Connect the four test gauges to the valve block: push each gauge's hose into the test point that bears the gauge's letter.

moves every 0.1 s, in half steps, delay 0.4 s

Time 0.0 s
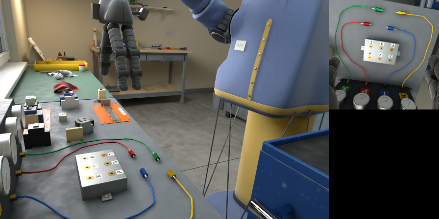C518 R472525394500600499551499414152t500408677i515590678m485590678e467416502

R503498500
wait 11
Re498502494
Re495500494
Re495498494
R504500499e493498495
Re492498494
Re492496494
Re491494492
Re489492493
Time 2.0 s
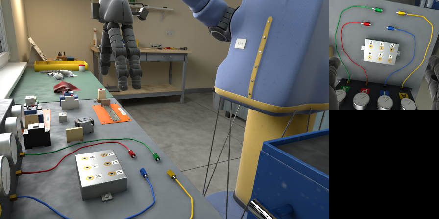C518 R472525394500600499551499414152t500408677i515590678m485590678e467415501

Re489492493
Re489492493
Re490490490
Re490488490
Re488488492
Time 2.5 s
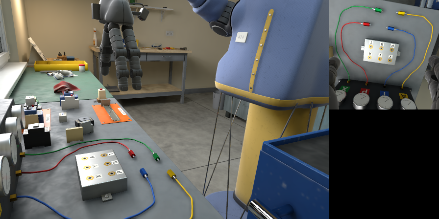C518 R472525394500600499551499414152t500408677i515590678m485590678e465412500

R503500500e488488492
R503500500e490488490
Re490490490
Re490490490
Re490488490
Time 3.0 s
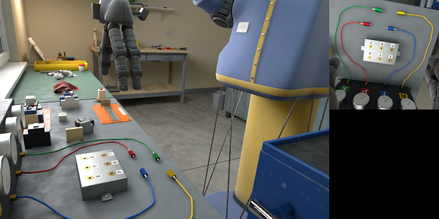C518 R472525394500600499551499414152t500408677i515590678m485590678e463408499

Re490488490
Re490488490
Re490488490
Re491488489
Re492488491
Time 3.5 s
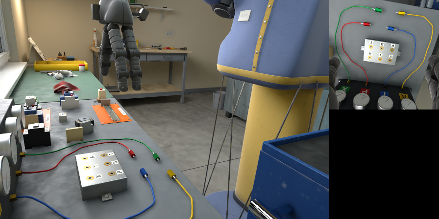C518 R472526394500600499550499414152t500408677i515590678m485590678e460403497

Re492490491
Re492490491
R504496499e492488491
Re492490491
Re492490491
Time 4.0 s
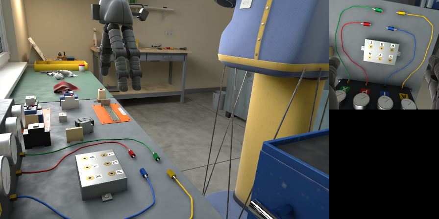C518 R472526394500600499550499414152t500408677i515590678m485590678e458399494

Re494488489
Re494488489
Re494488489
R503496500e495488491
Re495490491
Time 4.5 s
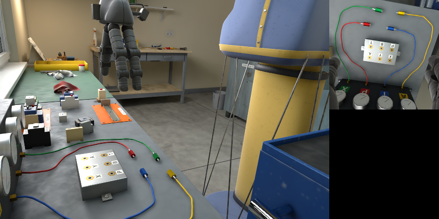C518 R472526394500600499550499414152t500408677i515590678m485590678e456394492

R503496500e495492491
Re496492493
Re496496493
Re498496494
Re498496494
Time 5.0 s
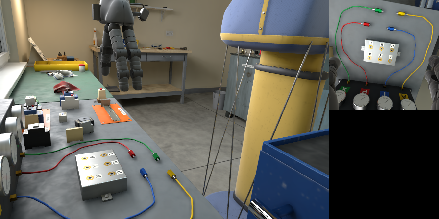C518 R472526394500600500550499414152t500408677i515590678m485590678e455390490

Re498498494
hold
Re499500496
R503496500
hold
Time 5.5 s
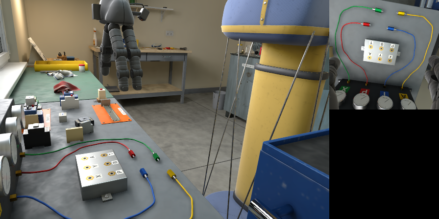C518 R472526394500600499550499414152t500408677i515590678m485590678e454387488

hold
hold
hold
R506498501t500501500i500499500m500499500
R509504508493502498500t500509500i500491500m500491500
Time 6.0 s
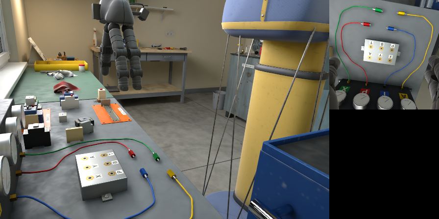C518 R472525394500600499550499414152t500408677i515590678m485590678e454386487

R512514518485504497500t500512500i500488500m500488500
R513526531478504495500t500511500i500489500m500489500
R520532540472506495500t500509499i500490499m500490499
R524536545466508494500t500507500i500489500m500489500e446558617
R528538547464510494500t500506500i500489500m500489500e451566623
R532540549462512492500t500506500i500489500m500489500e458576628
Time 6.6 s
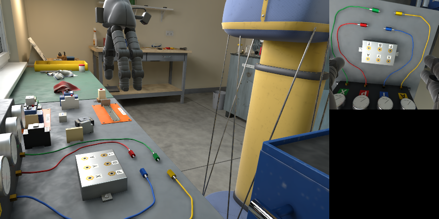C518 R473528396501600492549492413139t500418677i515580679m485580679e451388493

R534538547464512494500t500507500i500489500m500489500
R534534547465512495500t500507500i500489500m500489500
R536536550465514495500t500508500i500489500m500489500
R539534551465518495500t500508500i500488500m500488500e495600626
R544532550467522498500t500509499i500488496m500488496
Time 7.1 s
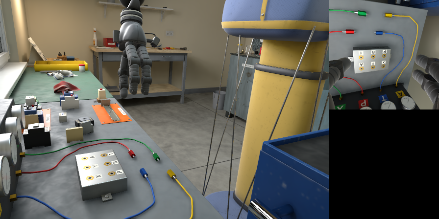C518 R480538408504592462540464416112t500429677i515564678m485564678e439403523

R547528547470524499500t500509500i500488491m500488491
R549524543473528499500t500509500i500488485m500488485
R550522539477530501500t500509500i500489485m500489485e523606572
R551520533482532500500t500511494i500496493m500496493
R550516523487536500500t500512489i500497496m500497496
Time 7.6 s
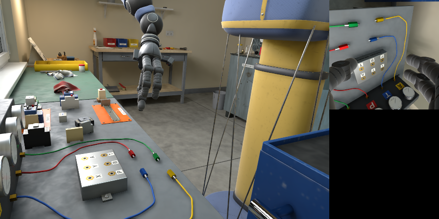C518 R490547421498577436526439425082t500441677i515546676m485546676e436427554

R549516519492538499500t500512485
R546514509496536498500t500510489i500500499m500500499e534602482
R543514501500536497500t500509499i500494498m500494498e533590455
R541514490505538496500t500497503i500499500m500499500
R537514482507536496500t500499498
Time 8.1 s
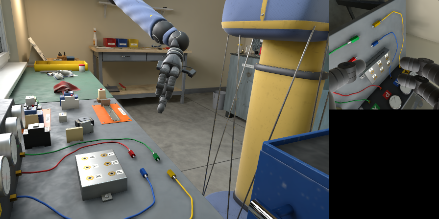C518 R502552430477567429503428431053t500458669i515534661m485534661e442455568

R530512480507530496500t500501496i500499500m500499500
R523508478506524495500t500509494i500494497m500494497
R518508478508522494500t500501497i500501500m500501500
R513510479509522495500e576608510
R511512473509522495500
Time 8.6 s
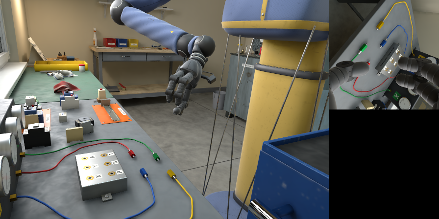C518 R511557429459570442477430432045t500464662i515531660m485531660e451479556

R509514467508522494500
R508520462510524490500
R507522458511526488500
R505528452513526484500
R499530446512526483500
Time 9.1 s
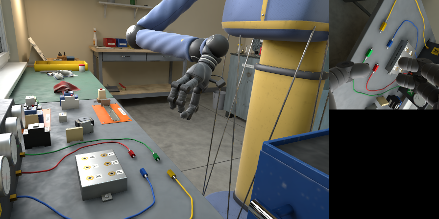C518 R514561424454578457459439433043t500466658i515532660m485532660e469507556

R495536444512526480500
R490536441511526478500
R489538439511524478500
R486536439509524477500
R485534445509520477500
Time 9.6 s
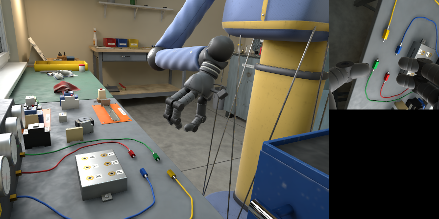C518 R514569413460589478434455440044t500466658i515532660m485532660e497532546

R487530453509518480500
R491522464507514486500
R492512475504508492500
R497504487502504496500
R501500494
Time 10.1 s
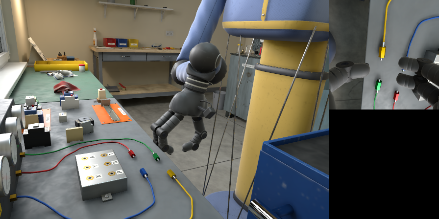C518 R511580398479598494415479452044t500466658i515532660m485532660e527545527

hold
hold
hold
hold
hold
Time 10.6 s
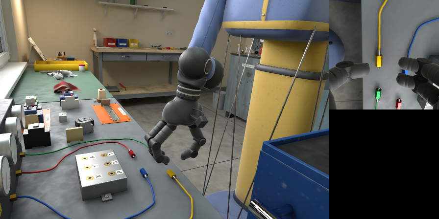C518 R509583394486599498411486457044t500466658i515532660m485532660e534545518

R504496499
hold
R504496499
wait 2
R503508497502500499500t500506500i500495500m500495500
R505518496502500496500
R509530495503498495500t500506500i500495500m500495500
R509536495505498493500t500504500i500496500m500496500
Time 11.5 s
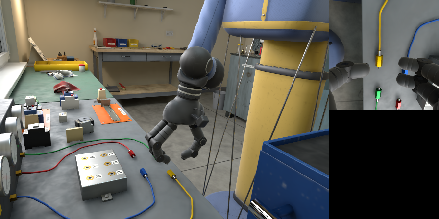C518 R510582394485599498411486457044t500466658i515532660m485532660e534545518

R508540491505500491500i500497500m500497500
R507538489505500488500t500499500i500499500m500499500
R508534494505500491500t500504498i500494498m500494498
R505526496505500493500t500500499i500498499m500498499
R503518500t500505498i500495498m500495498
